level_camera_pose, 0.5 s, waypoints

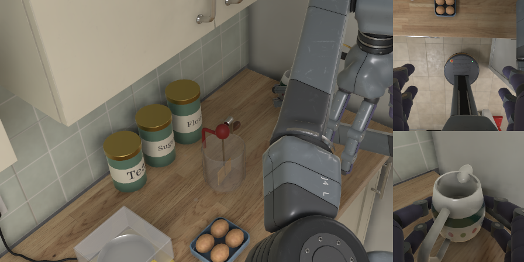R 242 1048 1357, -14 50 86, 99 0 16, 76, tips 22 -48 176, 22 47 176, -22 48 176, -22 -48 176. L 244 621 678, 0 100 0, 66 0 75, 151, tips 22 88 176, 22 -88 176, -22 -88 176, -22 88 176. Camera 1093, -5 66 75, 100 7 0
R561762589486550586599500516076t500500500i500500500m500500500r500500500 L561655420500600500566500575151t500500500i500500500m500500500r500500500

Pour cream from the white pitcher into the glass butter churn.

R560754583485552584598501517058t500522495i500466492m500466492r500533492
